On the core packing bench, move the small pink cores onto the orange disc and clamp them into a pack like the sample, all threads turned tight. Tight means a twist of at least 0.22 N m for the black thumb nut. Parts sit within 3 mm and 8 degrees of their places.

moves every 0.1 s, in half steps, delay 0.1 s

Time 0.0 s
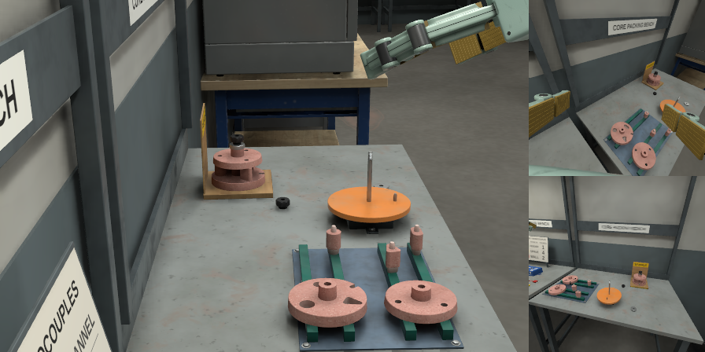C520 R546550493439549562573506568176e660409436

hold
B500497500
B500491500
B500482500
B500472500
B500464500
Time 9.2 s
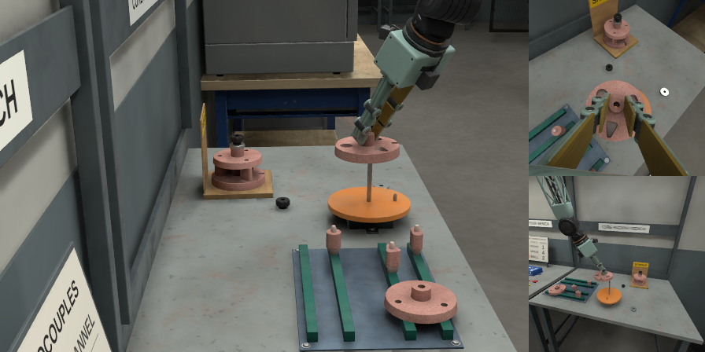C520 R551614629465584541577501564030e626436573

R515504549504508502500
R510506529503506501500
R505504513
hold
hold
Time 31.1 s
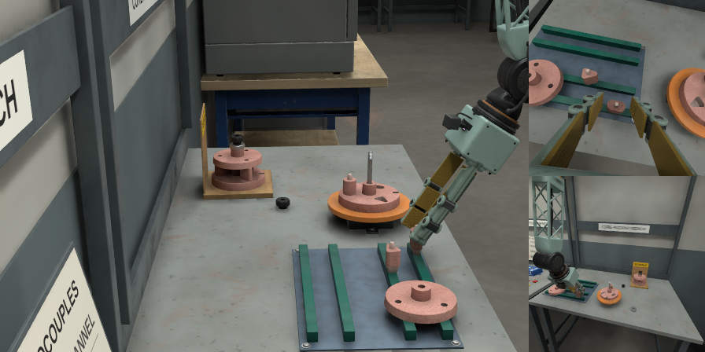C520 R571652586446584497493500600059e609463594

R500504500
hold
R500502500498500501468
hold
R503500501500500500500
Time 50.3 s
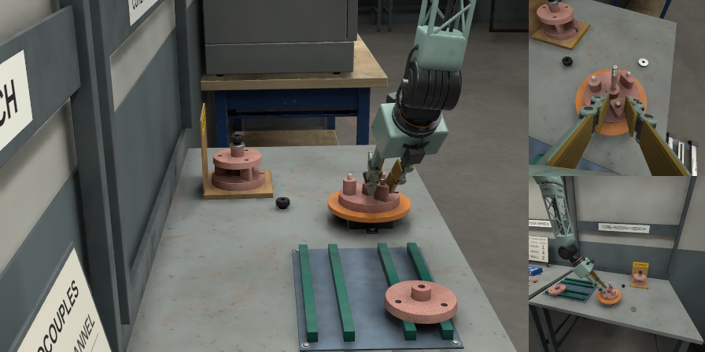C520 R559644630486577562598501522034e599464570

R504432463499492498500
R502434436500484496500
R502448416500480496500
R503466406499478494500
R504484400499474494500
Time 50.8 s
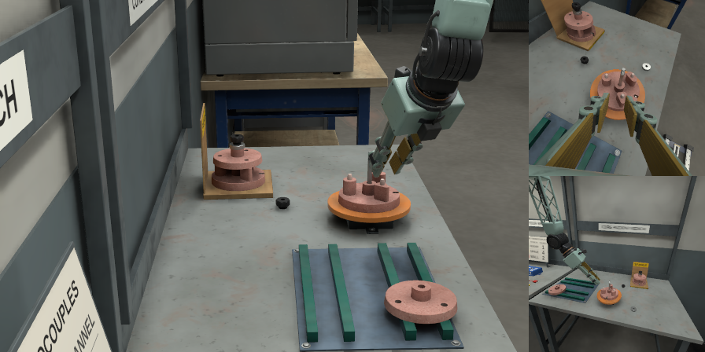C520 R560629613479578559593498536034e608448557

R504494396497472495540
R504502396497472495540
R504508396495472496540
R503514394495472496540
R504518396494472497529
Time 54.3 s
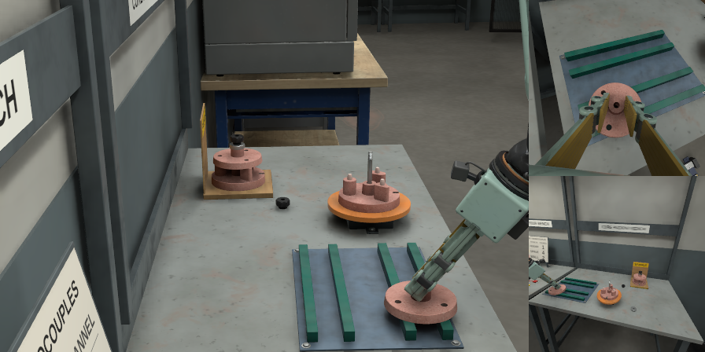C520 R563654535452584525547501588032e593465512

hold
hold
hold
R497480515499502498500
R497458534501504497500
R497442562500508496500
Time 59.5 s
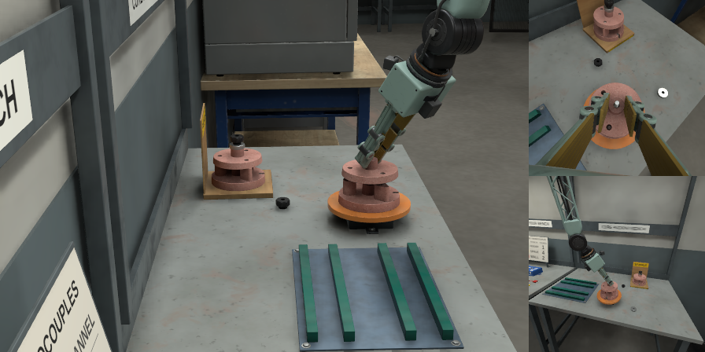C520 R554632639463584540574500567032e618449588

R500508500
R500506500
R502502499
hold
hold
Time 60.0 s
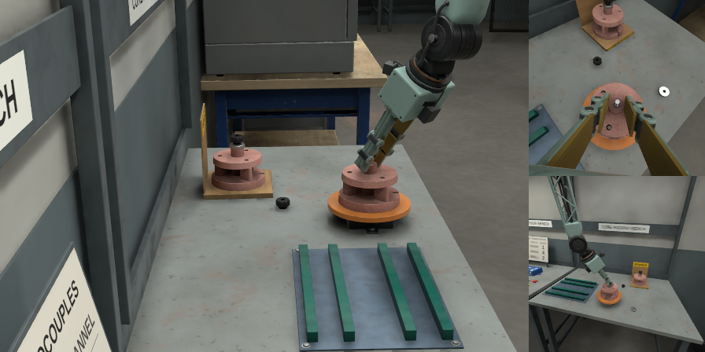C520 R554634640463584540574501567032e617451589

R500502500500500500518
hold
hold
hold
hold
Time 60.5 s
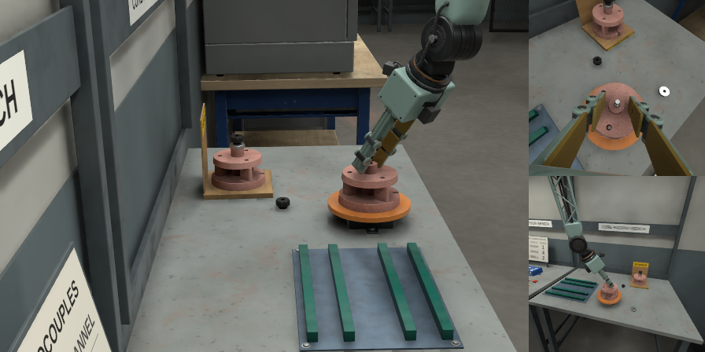C520 R554635640463584540574501567050e617451589

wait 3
R501474502
R502448508
R510434529500504500500
R516444555500510500500
R522480577500514500500
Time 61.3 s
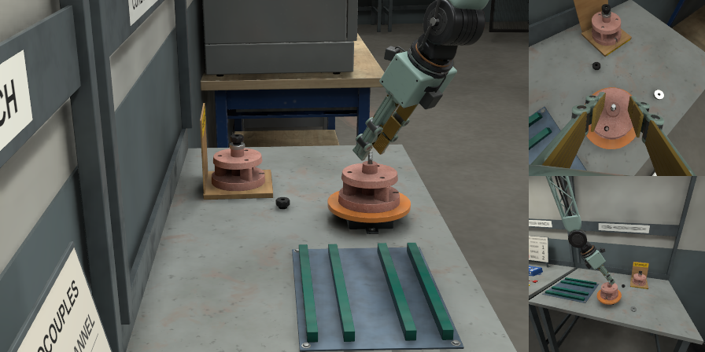C520 R556624644464583541576501565050e625443588

R525518587502514499534
R524550588502514499500
R521562580504514500500
R523566575504514500500
R520572570503514501500
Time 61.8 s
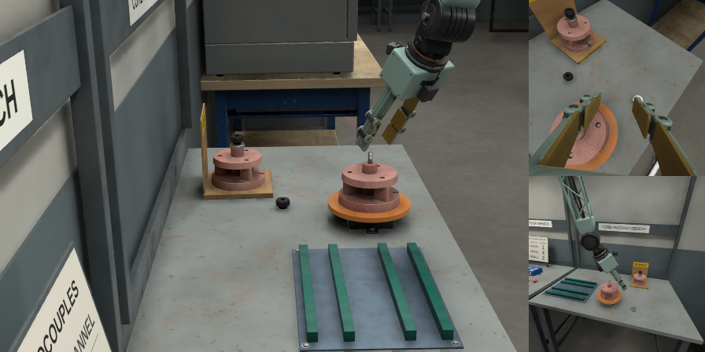C520 R562633666470584546583500555083e623454604

R522576566503512501500
R520576562503512501500
R516570555503510501500
R513560546504508502500
R508542530
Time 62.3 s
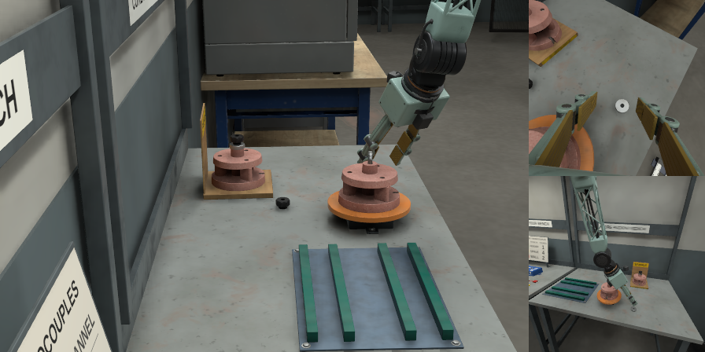C520 R567652683475584549589500546084e619471618

R506528518505502501500
R504514507503502501500
hold
hold
hold
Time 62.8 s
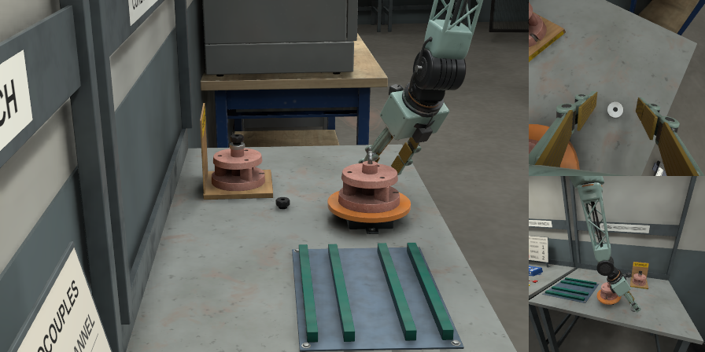C520 R568657687475583550590500544084e618475621

R498514501502496499474
R498526501502492499500
R498534501
R500530500
R500518500
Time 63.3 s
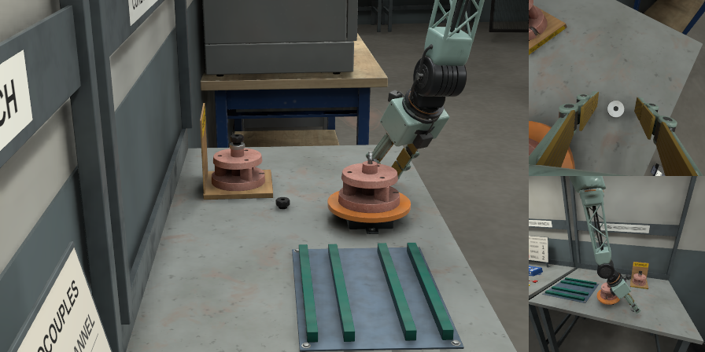C520 R568663687474582550588499547065e616480623

hold
R500498500500498500500
R500500500500498500468
hold
hold
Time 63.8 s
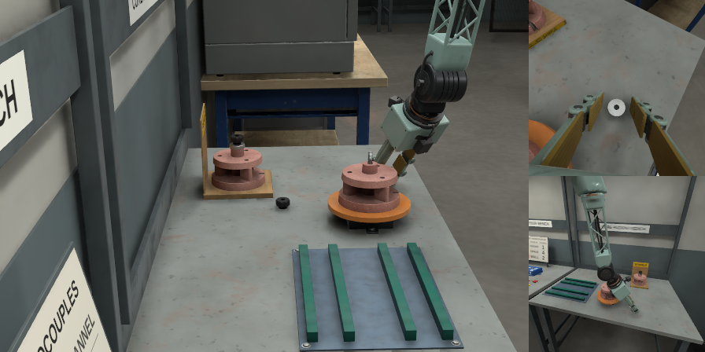C520 R568664687473582550588499548058e616481623

hold
hold
hold
hold
hold
R498476492
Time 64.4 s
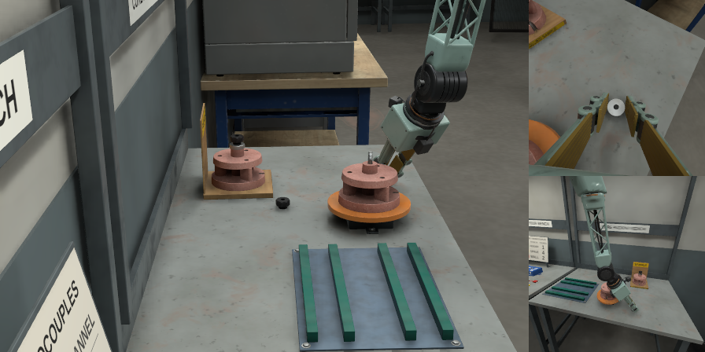C520 R568664687473582550588499548036e616481623

R494452482
R491432466498500497500
R486426453
R483424443498502497500
R483426438498502497500
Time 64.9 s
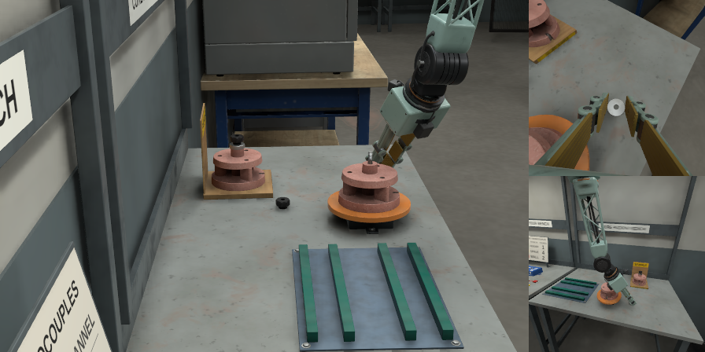C520 R566651680473583550587499549036e618469615

R479432436
R479434433497502499500
R480434430
R477438430500500500500
R477442425501498502500
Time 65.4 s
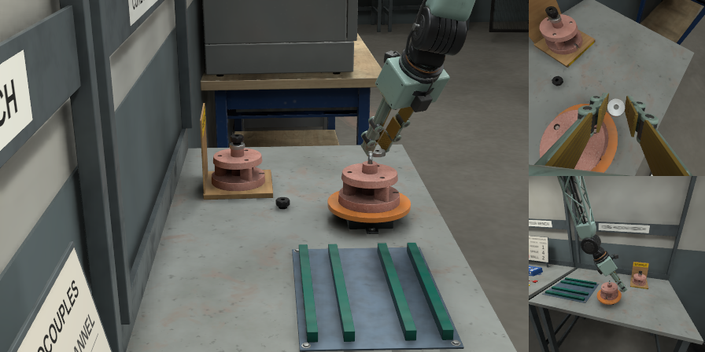C520 R561632663474583549588499547036e620452597

R477448425
R479462429500498500500
R480478438500496500500
R485496455500496500500
R491506473
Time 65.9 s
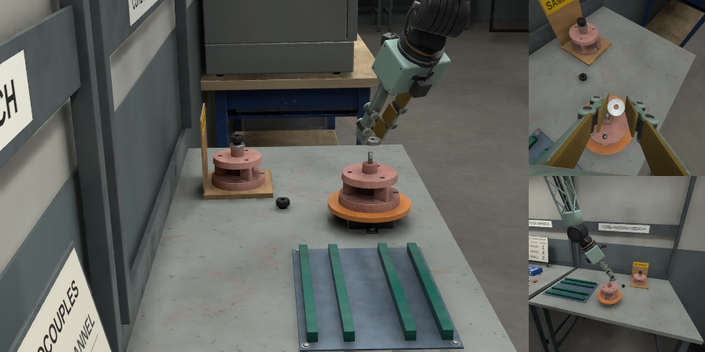C520 R555620642472582550587500549036e621442579

R495508487
hold
R502498499498498501500
R501500502
hold
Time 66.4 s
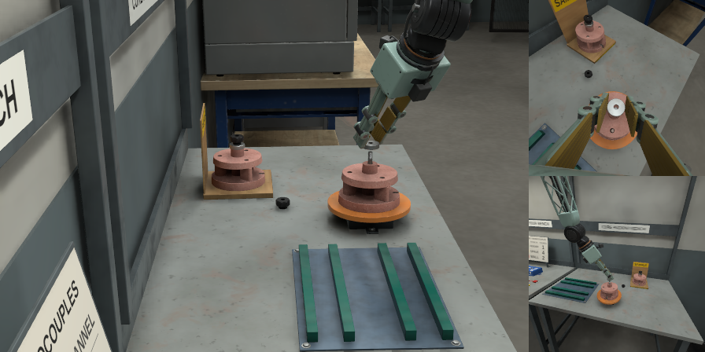C520 R554621640471582549586500551036e621443579

hold
R499502498502500499500
R499504498
R500508500
R501508502
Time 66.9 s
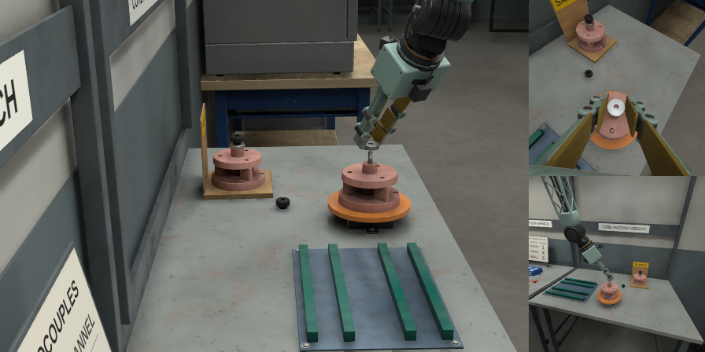C520 R554622640472582549586499551036e620444579

R500510500
R500510500
R500510500
R500510500
R500510500
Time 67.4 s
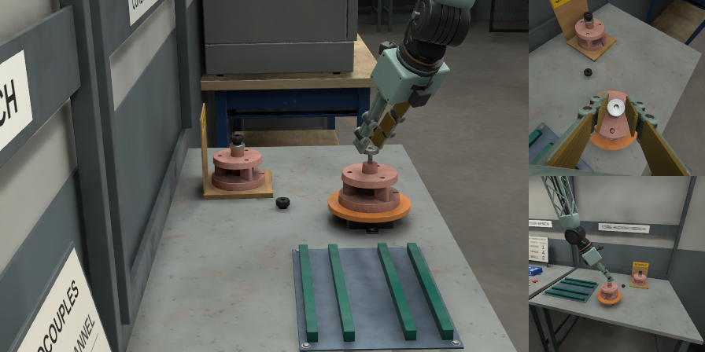C520 R554624640472582549586499551036e618445580

R500508500
R500508500
R500508500
R500510500
R502510499
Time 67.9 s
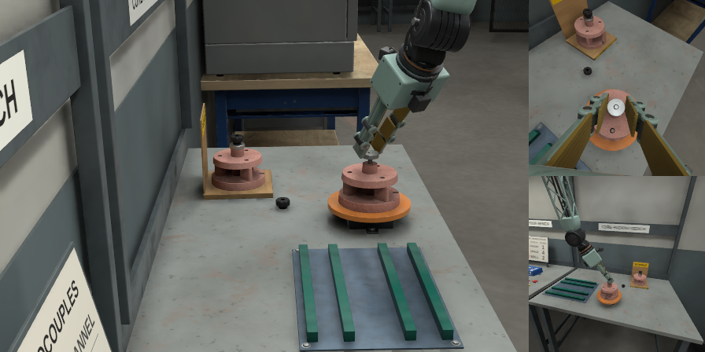C520 R554627640472582549586499550036e616448581

R502510499
R500510500
R500510500
R500508500
R500504500
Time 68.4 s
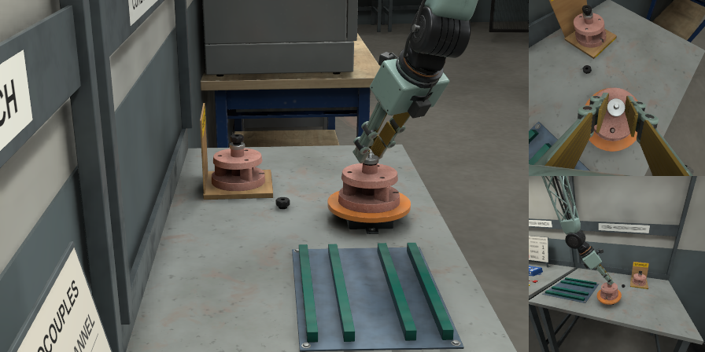C520 R554630640472582549586499550036e615449581

hold
hold
R500500500500500500518
hold
hold
hold
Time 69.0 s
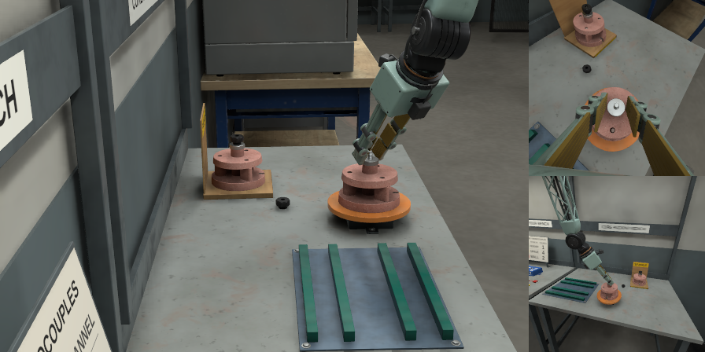C520 R554630640472582549586500550054e615450581

hold
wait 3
R497480502502500499500
R490462503503502498500
R474470511509506495500
R455496522514510492500
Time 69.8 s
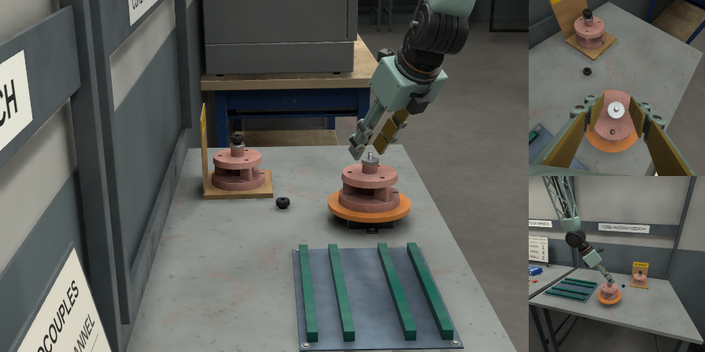C520 R553625640473581551587498550054e616447579

R443516526516514488500
R447522524515516486500
R449526523513516486500
R449530523509516488530
R452530521505518488500
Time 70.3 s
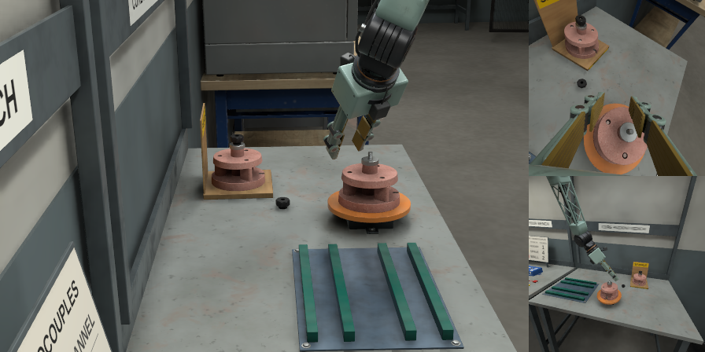C520 R539630647490578562591483537054e601463575

R454530520498518489500
R456534519493518492500
R459532522488518495500
R458532520484516496500
R457534521478514499500
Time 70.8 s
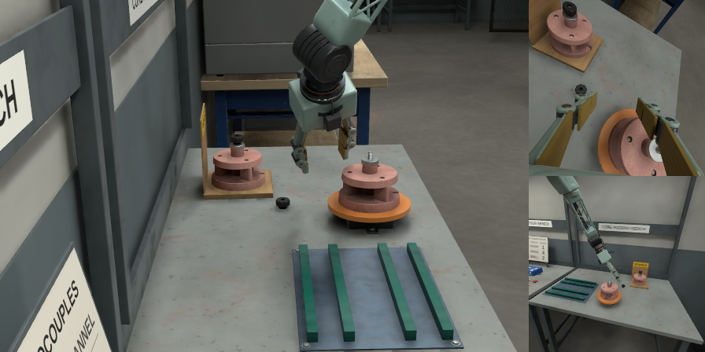C520 R527638652509582556595475521084e591481580

R458536520474514503500
R460534519471512506500
R458536520467508508500
R458536520465508511500
R463536519463506517500
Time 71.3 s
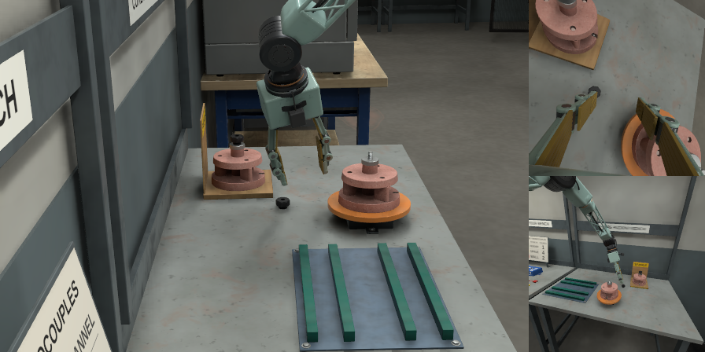C520 R515648657515594532597480515084e588497594

R466534517464504518500
R470530515469502518500
R477528511472500516500
R485520511480500514500
R491512508488500512500
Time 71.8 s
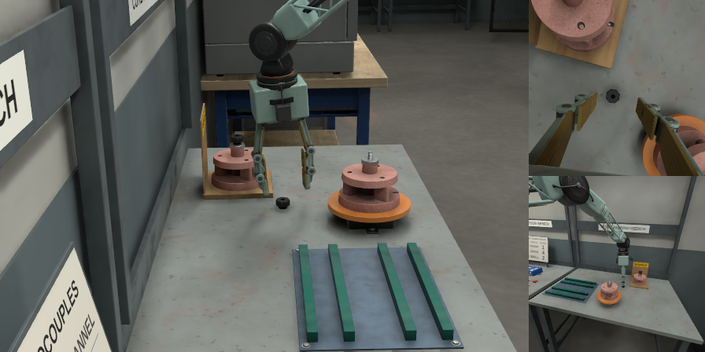C520 R507656660505600504599495515084e591510608

R498504504493500509500
R501502502
hold
hold
R500514500500498500468
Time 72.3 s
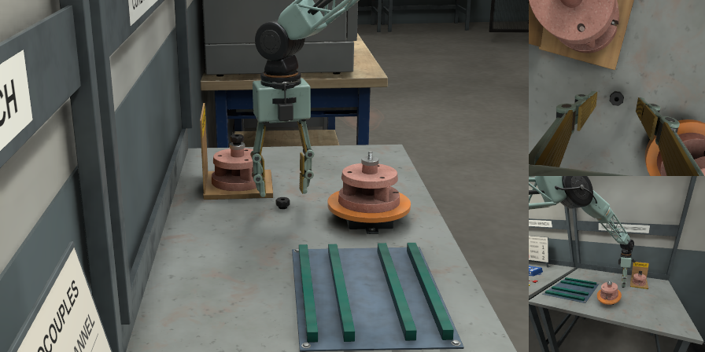C520 R506657661500600500599500516084e592509610

R500526500500494500500
R500534500
R500528500
R500520500
R500514500
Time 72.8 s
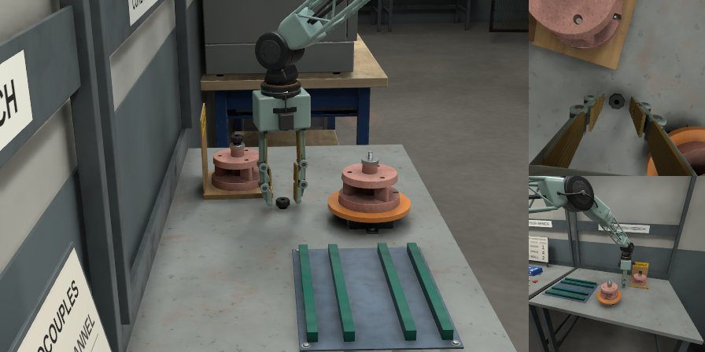C520 R506663661501600500598500518052e591514611

hold
R500502500
hold
R500500500501500502468
hold
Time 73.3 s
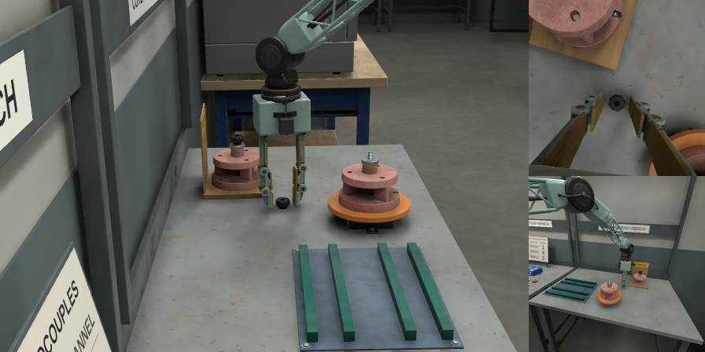C520 R506665661500600500598500518052e591514611

hold
hold
hold
hold
hold
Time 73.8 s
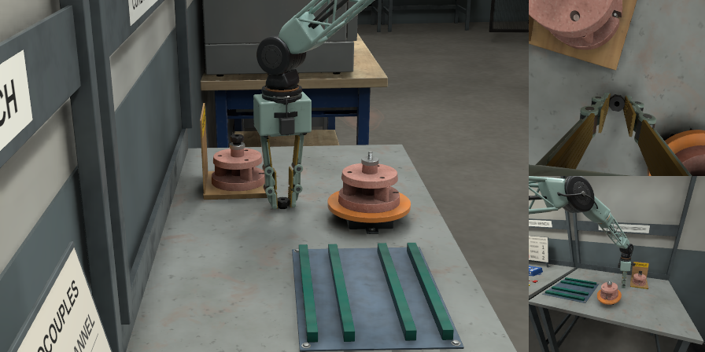C520 R506665661500600500598500518030e591514611

hold
R507476496499498498500
R518452492499494498500
R535428484497490499500
R550424478495486496500
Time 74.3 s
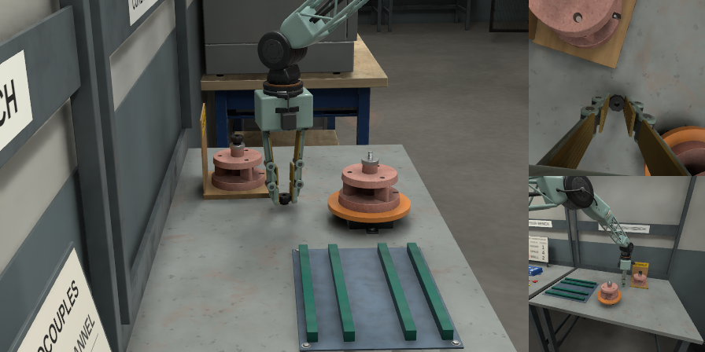C520 R508660660500600500598500520030e592509610

R558424476497480495500
R564426474497478495500
R565428473497476495500
R567430472497476495500
R571434470498474497500
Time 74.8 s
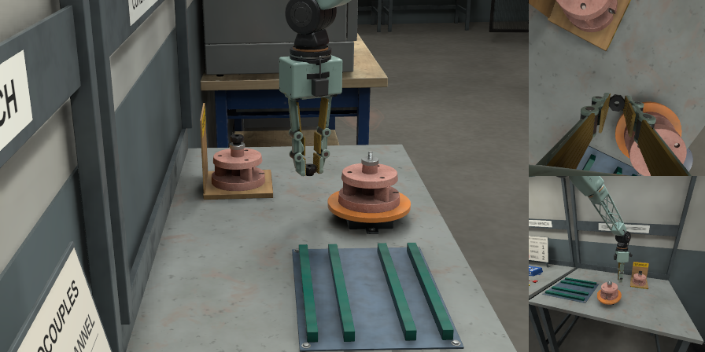C520 R525638653499600500592501540030e605476604

R572438469499476498500
R576442467499478498500
R576448467499480498500
R571462470498482497500
R562476475497488495500
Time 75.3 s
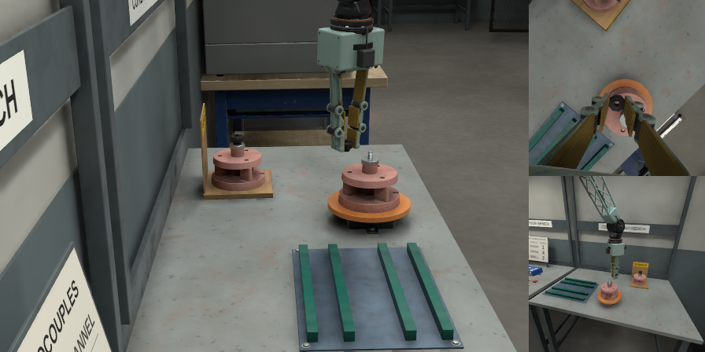C520 R545622644496600502581502558030e620453598

R544496481496494493500
R530506487496496493500
R511508496
hold
hold
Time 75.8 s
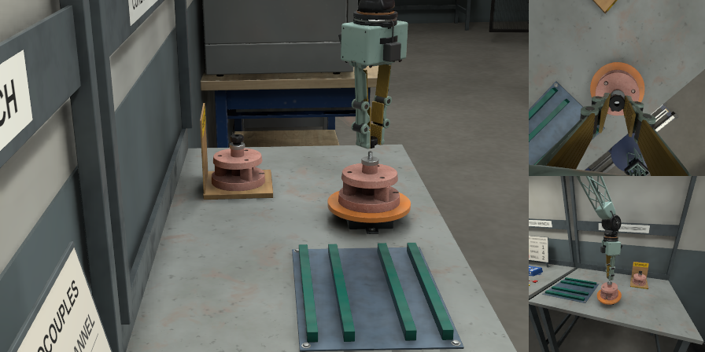C520 R554621640500600499578501563030e622451597

hold
R502502499
R502504499503500501500
R502506499
R502508499
